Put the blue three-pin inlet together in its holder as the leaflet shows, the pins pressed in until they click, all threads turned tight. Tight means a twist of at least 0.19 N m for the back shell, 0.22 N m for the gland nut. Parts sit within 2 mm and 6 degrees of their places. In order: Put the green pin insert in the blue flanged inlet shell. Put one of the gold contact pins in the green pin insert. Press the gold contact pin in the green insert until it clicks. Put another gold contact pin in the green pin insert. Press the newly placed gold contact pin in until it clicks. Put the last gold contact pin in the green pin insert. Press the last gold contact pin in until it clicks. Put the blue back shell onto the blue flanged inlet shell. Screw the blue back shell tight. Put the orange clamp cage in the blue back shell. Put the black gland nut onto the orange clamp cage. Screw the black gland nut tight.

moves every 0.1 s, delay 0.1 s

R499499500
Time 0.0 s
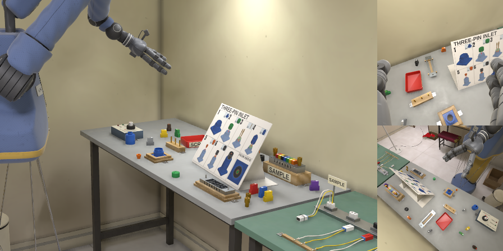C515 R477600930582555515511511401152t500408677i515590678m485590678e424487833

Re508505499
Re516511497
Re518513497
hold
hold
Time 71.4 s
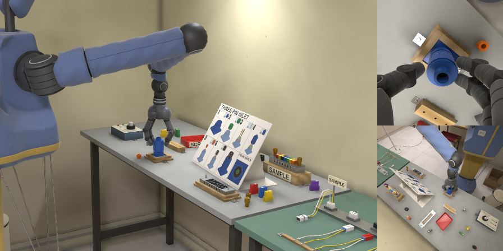C515 R471689922499600501402499522048t500464676i515535678m485534678e505557829

R499498501499451499500e496489507
R498498501500451499500
R497498501500450500500e495488506
R498498500500450500500
R498498501500450499500
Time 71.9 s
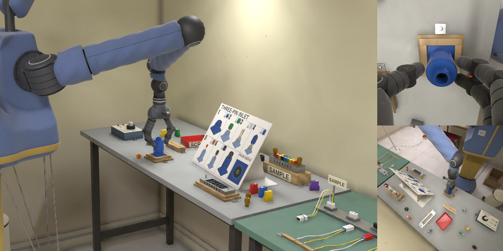C515 R471689923499600500422499438048t500464676i515535678m485534678e502550833

R498498500500451499500e495489506
R498499500500451499500
R498498501500451500500e495488505
R498499500500450500500
R498498500500450500500
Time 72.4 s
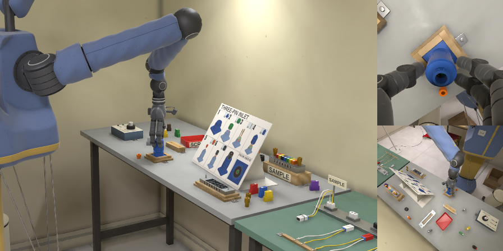C515 R471689923500600500499500400048t500464676i515535678m485534678e499544836

R498498500500450500500e494489505
R498498500500451500500
R499499500500452500500
R499499500500457500500e504508497
R498499499500466500500e513526489
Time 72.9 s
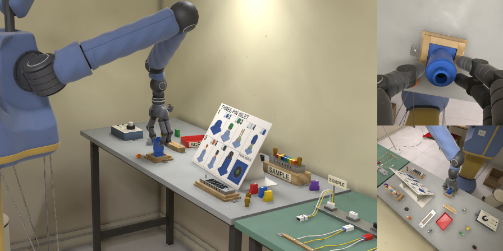C515 R471688923500600500575500434048t500464676i515535678m485534678e497540837

R499499499500480500500
Re505512496
hold
hold
hold
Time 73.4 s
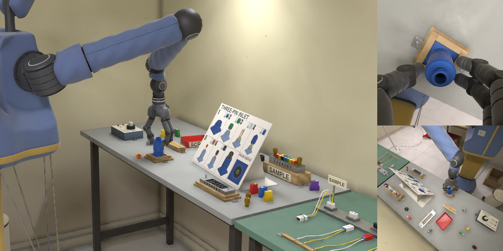C515 R471689923500600500586500449048t500464676i515535678m485534678e500545835

hold
Rt500504500i500494499m500495500
hold
Rt500504500i500495500
R498499500500501499500t500504500i500496500m500496500
Rt500499500i500501500m500495500
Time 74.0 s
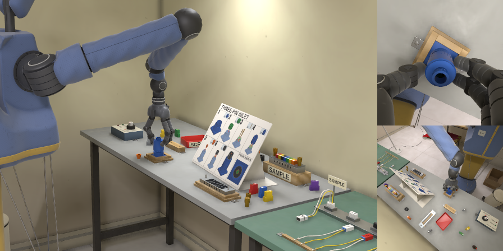C515 R471689923500600500586500448040t500467676i515530678m485530678e500545835

R499500500500501500500t500503499i500498499m500498499
R499500500500502500500t500509497i500492498m500494498
R499501500500503500500t500516496i500488497m500490497
R498501500500509500500t500518495i500487497m500488497
R499501500500517500500
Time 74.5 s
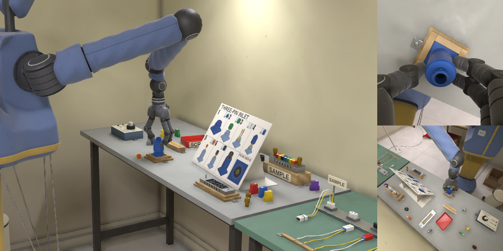C515 R471689923500600500583500445037t500469676i515529677m485529677e500546835

R499501500500527500500i500486497m500487497
R499501500500535500500
R500501500500542500500i500486496e505512496
R499501500500547500500
R499501499500549500500
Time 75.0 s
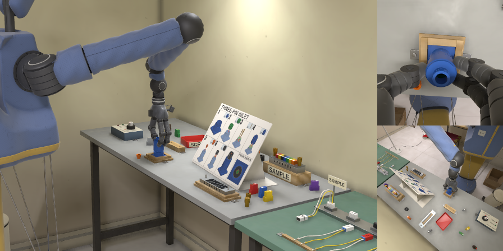C515 R471689923500600500540500408036t500470676i515529678m485528678e502551833

R499501499500549500500e506515494
R499501499500549500500
R499501499500549500500e505513495
R499501499500549500500
R499501499500549500500
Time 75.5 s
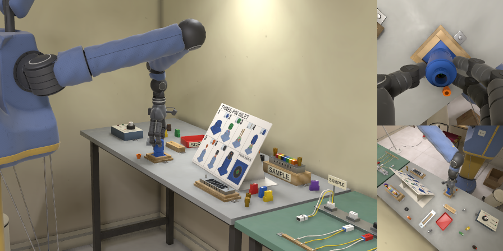C515 R471689923500600500456500410036t500470676i515529678m485528678e505557831

R499501499500548500500e505514494
R499501499500548499500
R499501499500549499500
R499501499500549500500e504513495
R499501499500549500500
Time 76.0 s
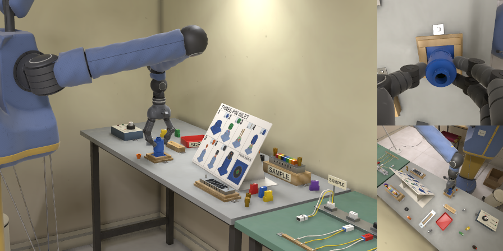C515 R471689922500600500403500476036t500470676i515529678m485528678e506563829

R499501499500549500500
R498501499500549499500e503513497
R498501499500549499500
R498501499500549500500e502510497
R499501499500549500500
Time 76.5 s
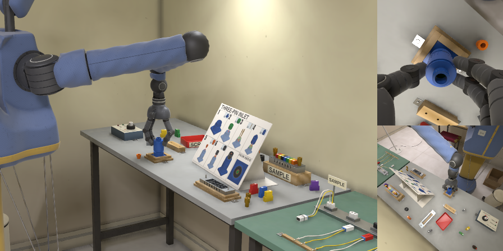C515 R471689922500600500419500558036t500470676i515529677m485528678e508568827

R498501499500548500500
R498501499500548499500e502512499
R498501499500548500500e500502500
R498501499500548500500e498491502
R498501500500548500500
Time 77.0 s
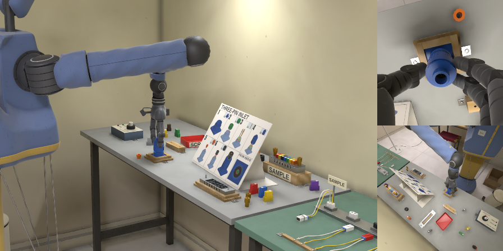C515 R471689922500600500482499598036t500470676i515529677m485528678e508570827

R498501500500547500500e500502501
R499501499500542500500e498494503
R499501499500535500500e497490504
R499501500500521500500
R499501499
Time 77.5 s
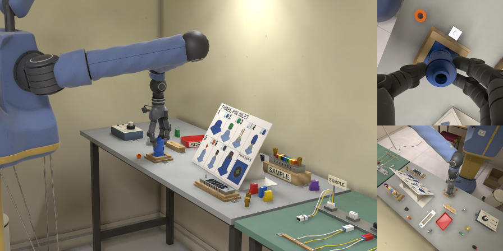C515 R470689922500600501559500581036t500470676i515529677m485528678e507565828

R499501499500502500500
hold
hold
R499499500
hold
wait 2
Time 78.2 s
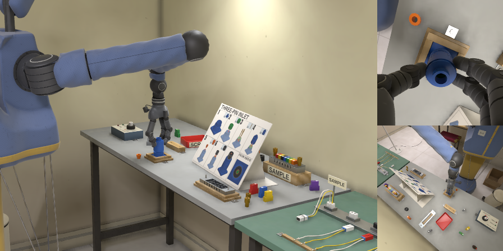C515 R471689922500600501562500579036t500470676i515529678m485528678e507565828

R499499500
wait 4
Rt500508498i500493499m500494499
R499501499500499500500t500501500i500499500m500499500
R499501499500496500500t500499500i500501500m500501500
R499501499499492500500t500497500i500503500m500503500
R499500499499481500500t500496500i500504500m500504500
R498499500500470500500e499496501
R498498500500460500500t500499500
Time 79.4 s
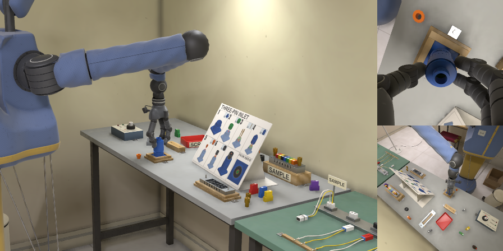C515 R471690922500600500545500589044t500465676i515533678m485532678e507564828

R499498500500454500500m500502500e498491501
R500498500500451500500t500499500i500501500
R500498499500451500500e497490502
R499498500500451500500m500501500
R499498500500450499500
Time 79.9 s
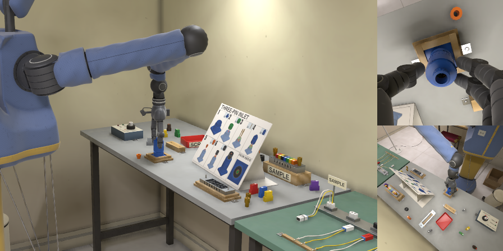C515 R471690922499600500464500593048t500464676i515534678m485534678e506559830

R500498501500450499500e497490503
R500499501500450500500
R499498501500451500500e496490504
R499498500500451500500
R499498501500450500500e496489504
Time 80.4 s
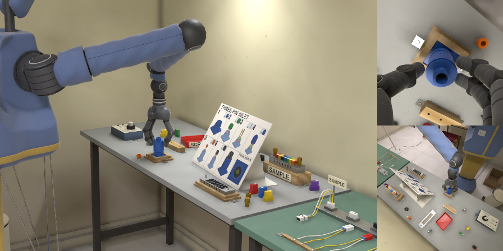C515 R471689922500600500405500531048t500464676i515535678m485535678e504553831

R499499501500450500500
R499498501500451500500e495488506
R498498500500451500500
R498498501500450500500
R498498500500450499500e495489505
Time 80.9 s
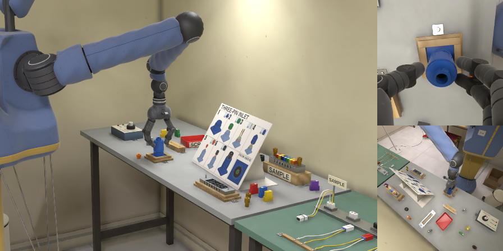C515 R471689923499600500417499445048t500464676i515535678m485535678e501547834

R499498500500451499500
R498498501500451500500e494488506
R498499501500450500500
R498499501500450500500e493487507
R498499500500450500500
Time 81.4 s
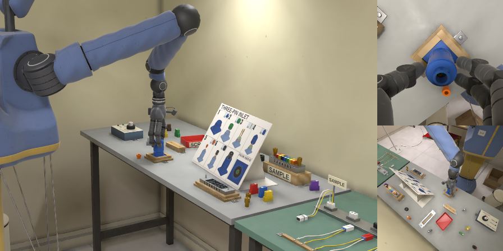C515 R471689923500600500491500400048t500464676i515535678m485535678e497540838

R498498500500451500500
R498498499500451500500
R499498499500452500500
R498498500500457500500e503506498
R498499500500466500500e513523490
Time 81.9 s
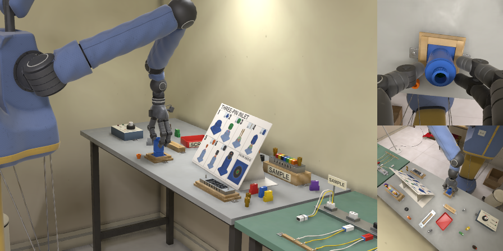C515 R471689923500600500565500424048t500464676i515535678m485535678e495535840

R499500499500480500500e513523489
hold
hold
hold
hold
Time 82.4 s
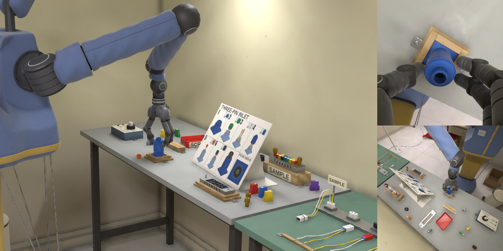C515 R471689923500600500586500449048t500464676i515535678m485535678e498541837

hold
Rt500504500i500495500m500495500e503507498
Re506512495
Rt500504500i500495500m500495500e507515495
Rt500504500i500495500m500495500e506514496
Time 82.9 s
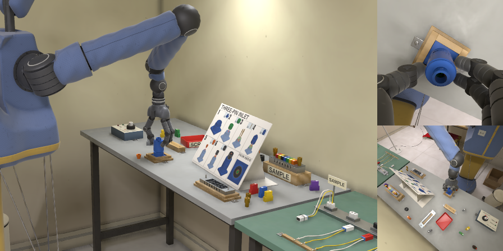C515 R471689923500600500586500448041t500467676i515531678m485531678e500544835

R498499500500501500500t500499500i500499500m500495500
R498500500t500503499i500497499m500498499
R498500500500502499500t500510497i500493498m500494498
R498501500500503499500t500517495i500488496m500489496
R498501500500509500500t500517495i500487496m500488496
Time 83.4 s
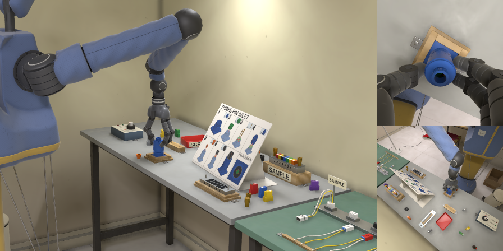C515 R471689923500600500584500446037t500469676i515529678m485529678e500546835

R499501500500517500500i500486496m500487496
R499501500500527500500
R499501500500535500500t500516495m500488497
R499501500500542500500
R499501501500547500500e505513496
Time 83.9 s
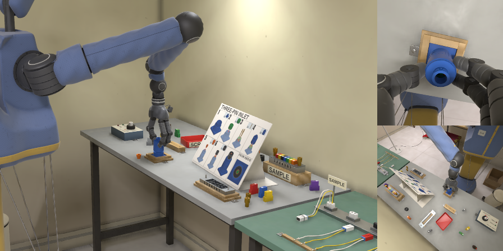C515 R471690923500600500555500416036t500470676i515529677m485528677e502551833

R500501500500549500500
R500500500500549500500
R500501500500549500500e505514496
R500501500500549500500
R500500500500549500500
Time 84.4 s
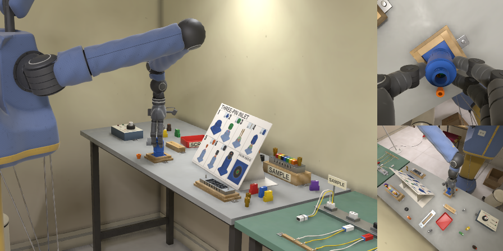C515 R471690923500600500472500404036t500470676i515529677m485528677e504556832

R500500500500548500500e505513494
R499501500500548500500
R500501500500547499500e502505498
R500500499500547499500e501503498
R499500499500548500500
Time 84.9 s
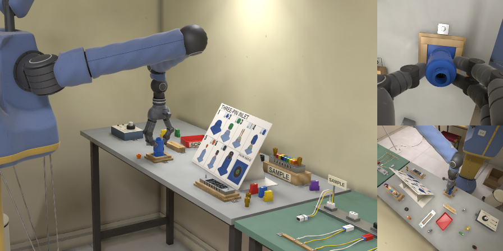C515 R471690923500600500409499458036t500470676i515529677m485528677e506560830

R499501499500549500500e504512495
R500501499500549500500
R499500499500549499500e503511497
R499500499500549499500
R499501499500549500500e503512496
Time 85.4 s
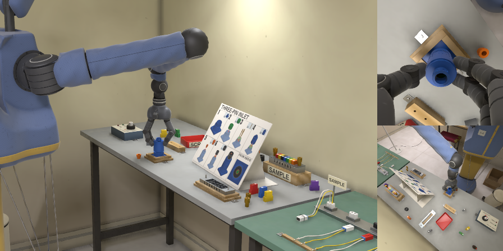C515 R471690922500600500409500541036t500470676i515529677m485528677e507565828

R499501499500549500500
R499500499500549500500
R499500499500549499500e502511498
R498501499500549499500
R498501499500548500500e502510497
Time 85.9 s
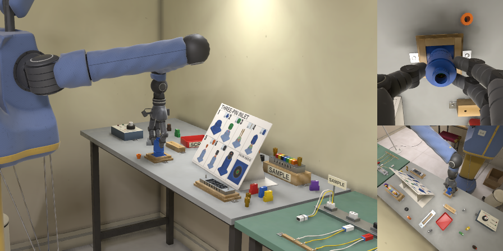C515 R471690922499600500465499594036t500470676i515529677m485528677e508569827

R498500499500547500500
R498500499500547500500e500501500
R498501499500542500500e497484503
R498500499500535500500e496484505
R499500499500523500500
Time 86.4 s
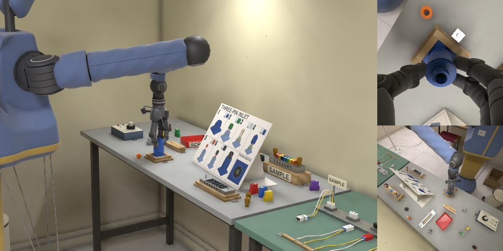C515 R471690922500600501550499587036t500470676i515529677m485528677e508566828

hold
hold
hold
R499499500
hold
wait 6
